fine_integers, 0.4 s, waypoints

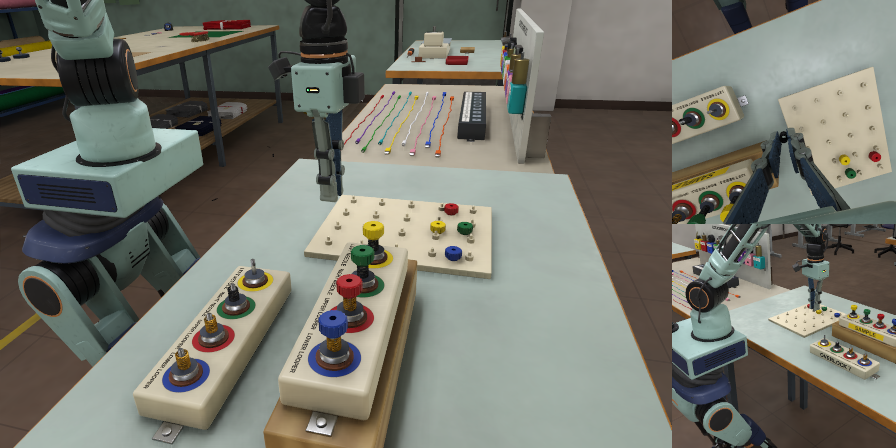R 463 -73 996, 1 1 -100, 7 100 1, 13. Base. Camera 661 -720 1277, -26 85 -46, 96 27 -3
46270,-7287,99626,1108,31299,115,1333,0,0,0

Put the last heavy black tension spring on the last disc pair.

39163,-18974,98452,75,31357,43,1054,3,4,1
